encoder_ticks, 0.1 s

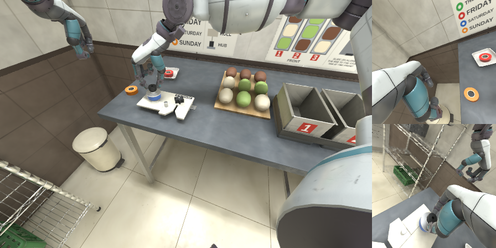R joints -22 119 62 113 111 -48 -12, 700 -203 953, 0 0 -100, 55 83 0, 13, tips 21 35 153, 23 80 155, 9 56 81. L joints 139 24 -87 85 76 -70 42, 881 -51 1036, 1 0 -100, -93 37 -1, 19, tips 24 -30 133, 25 -85 135, 9 -54 93. Torso joints 277. Base. Camera 244 -46 1225, 56 -39 -73, -57 -82 0
1799,3408,2754,3329,3311,1497,1916,13,21,35,153,23,80,155,9,56,81,3625,2325,1058,3009,2914,1248,2523,19,24,-30,133,25,-85,135,9,-54,93,277,0,0,2048

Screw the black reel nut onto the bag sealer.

1867,3416,2681,3387,3135,1528,2243,0,22,42,151,24,74,153,9,56,80,3624,2326,1058,3009,2914,1248,2522,19,24,-30,133,26,-85,135,9,-54,93,277,0,0,2048
